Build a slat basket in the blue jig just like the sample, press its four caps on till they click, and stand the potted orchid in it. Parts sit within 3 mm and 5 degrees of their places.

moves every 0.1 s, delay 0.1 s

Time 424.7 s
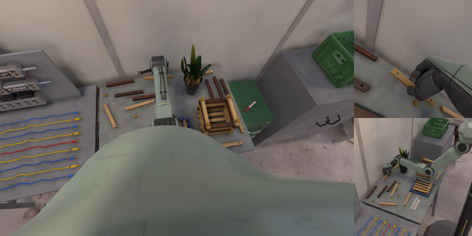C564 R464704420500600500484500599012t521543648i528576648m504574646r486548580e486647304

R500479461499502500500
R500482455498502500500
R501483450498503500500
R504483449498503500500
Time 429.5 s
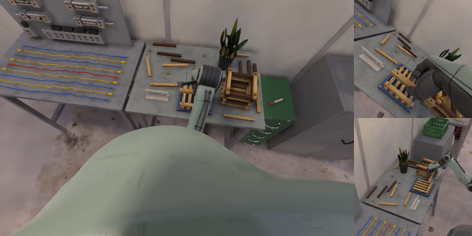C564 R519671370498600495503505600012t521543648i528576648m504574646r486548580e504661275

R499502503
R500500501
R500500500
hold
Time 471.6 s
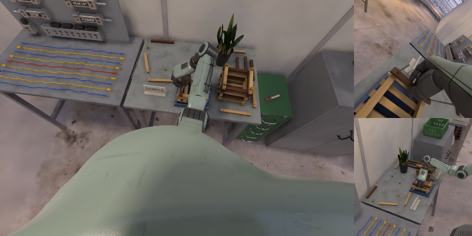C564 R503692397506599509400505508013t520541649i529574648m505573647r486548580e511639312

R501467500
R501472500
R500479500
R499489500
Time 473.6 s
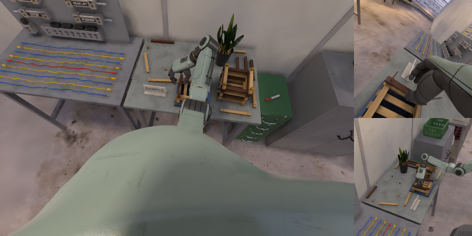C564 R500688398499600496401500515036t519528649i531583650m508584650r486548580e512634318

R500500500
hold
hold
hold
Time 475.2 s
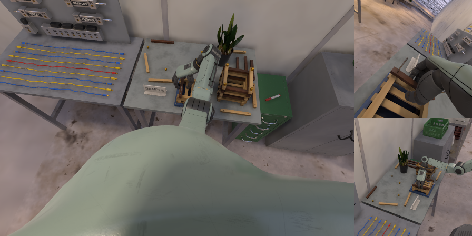C564 R505698398499600496401500515037t519528649i531584650m508585650r486548580e514633318

R503501499
R497504500m500499499
R495505501
R494505501
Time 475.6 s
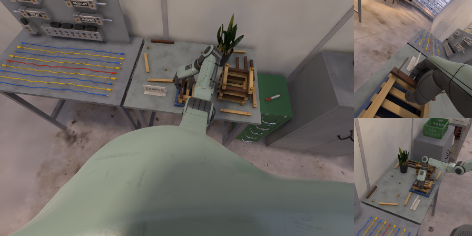C564 R506700397499600496401500515036t519528649i531584650m508584650r486548580e515632318

R493504501
R493503501
R496502501
R498501500
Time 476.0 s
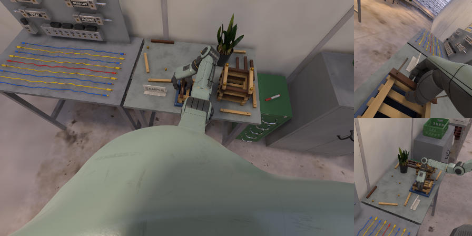C564 R503701398499600496401500515036t519528649i531583650m508583649r486548580e514632319

hold
hold
hold
R504496501
R507493501
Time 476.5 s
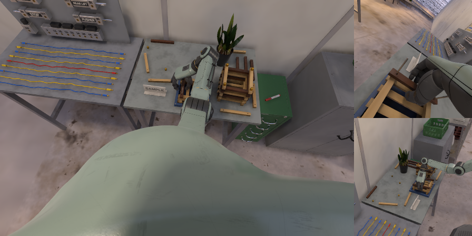C564 R503701398499600496401500515036t519528649i531583650m508583649r486548580e513632319

R507493501
R506496500
R506497500
R505499499
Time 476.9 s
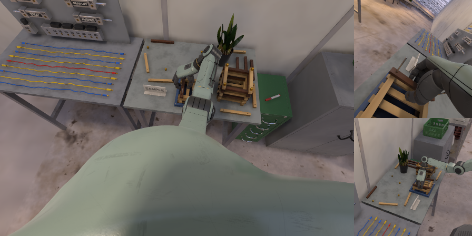C564 R506699398499600496401500515036t519528649i531583650m508583649r486548580e515632319

R504500499m500500501
R504500499
hold
Rm500497499
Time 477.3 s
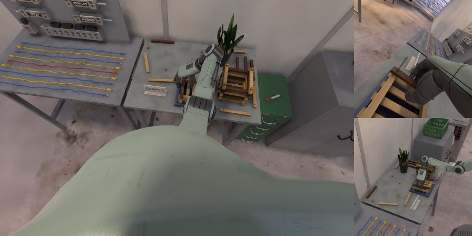C564 R508699398499600496401500515038t519528649i531585650m508586650r486548580e516631319

R500501500m500496499
R498502500i499496499m500496498
R497503500m500495498
R497503500
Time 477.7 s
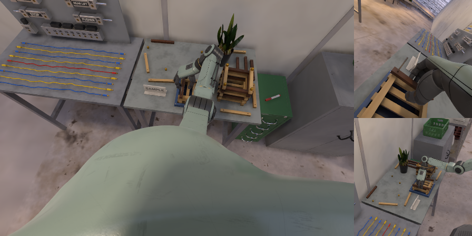C564 R507699398499600496401500515039t519528649i531586650m508586651r486548580e516631319

R496503501i500496500
R494503501i500497500m500497499
R493503501i500499500
R493503501i500502500m500501501
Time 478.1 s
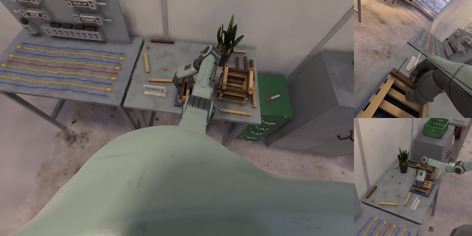C564 R505701399499600496401500515034t519528649i530581650m508582649r486548580e515631320

Rm500502501
Rm500502501
hold
hold
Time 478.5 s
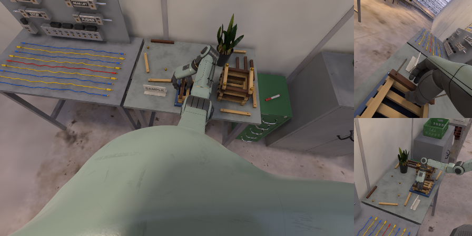C564 R503701399500600496401500515036t519528649i530583650m508583650r486548580e514631320

hold
Rt500505500i500497500m500497500
Rt500507500i500496500m500495500
Ri500496500m500495500
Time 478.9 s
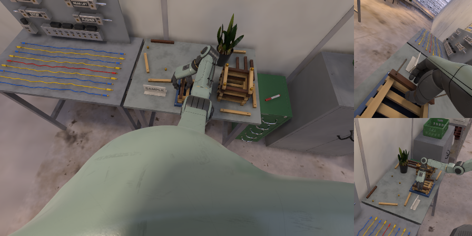C564 R503701399499600496401500515035t519529649i530583650m508583650r486548580e514631320

Rt500506500i500496500m500495500
Rt500505500i500496500m500495500
Rt500505500i500496500m500495500
Rt500506500i500495500m500495500
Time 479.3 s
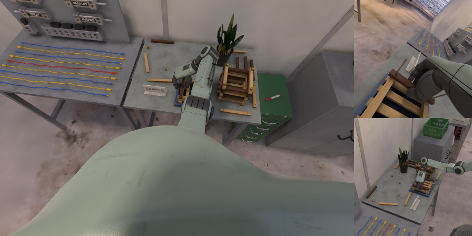C564 R503701399499600496401500515020t519537649i530577650m508575650r486548580e514631320

Rt500500499i500495500m500495500
Ri500495500m500498500
Ri500495500m500500499
Rt500506499i500500499m500498499
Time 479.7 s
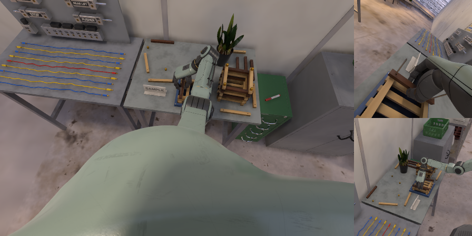C564 R503701399499600496401500515016t519537649i531572650m508572650r486548580e514631320

Rt501511498i500499499m500496498r500501498
Rt501514497i499498498m500494498r500500496
Ri499496499
Rr500500496
R499500500m499494498r500500497
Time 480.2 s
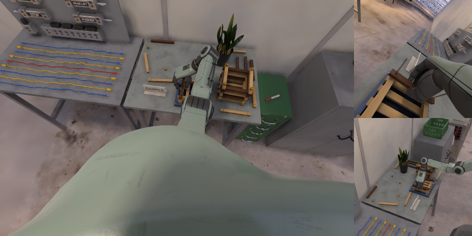C564 R503701399499600496401500515014t519539649i530572649m509572650r486548576e514631320

Rr500500497
Rr500501497
hold
Rr500501497
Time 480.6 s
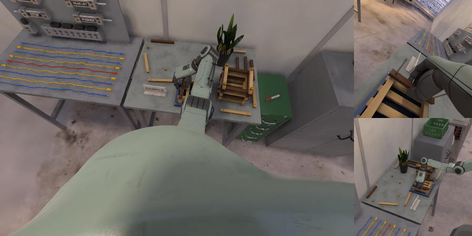C564 R503701399499600496401500515013t519539649i530572650m508572650r486549573e514631320

R500499499502501500500
R500498499503501500500r500501497
R500497499502500500500
R500497499502500500500
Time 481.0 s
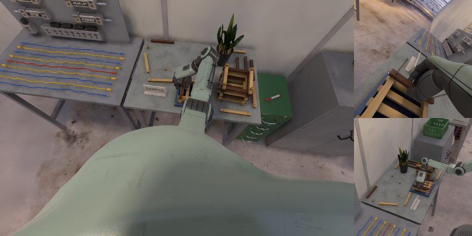C564 R503701399499600498401500515014t519539649i530572650m508572650r486550570e513634317

R500497500503500500500r500501499
R500497500503500500500
R500496499
R500497499502501500500
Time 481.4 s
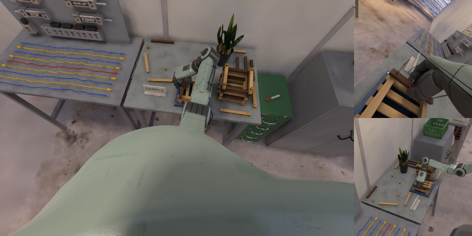C564 R503700399499600501401499515014t519539649i530572650m508572650r486551568e513636315

R500497500503501500500
R500496499
R500497499501500500500
hold
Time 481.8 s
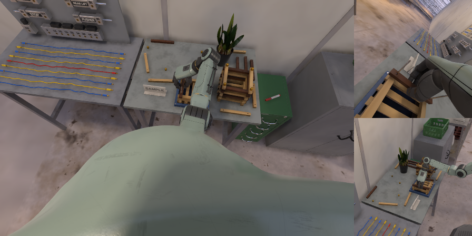C564 R503699399499600505401499516014t519539649i530572650m508572650r486551568e513638313

R499499500
Rt502511497m500493497
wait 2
R500500500499500500500
R500502500498500501500
R500503501497500501500
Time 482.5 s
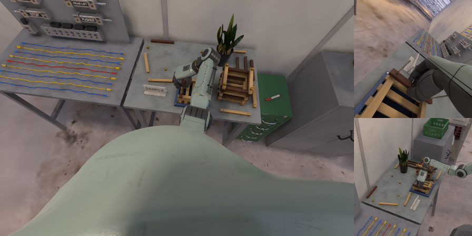C564 R503699399499600505401498516014t519539649i530572650m509572650r486551568e513638313

R500503501497500500500
R500502501497500500500
R500502500497500500500
hold
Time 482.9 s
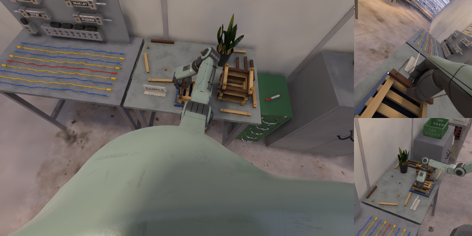C564 R503701399498600500401498516014t520539649i530572650m509572650r486551568e514634316

hold
hold
Rt502517495i499493498m499490495
Rt503525491i499489496m499486493
R500500499501500500500
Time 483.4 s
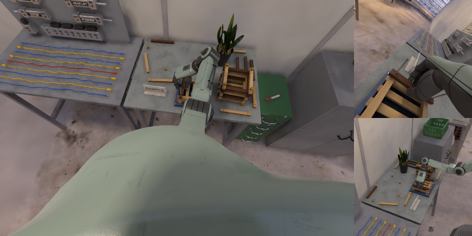C564 R503701399498600499401499516013t520540649i530572650m508572650r486551568e514633318

R500500499503500500500t503525491
R500500499504500500500m498486493
R500500499503500500500
R500499499503500499500
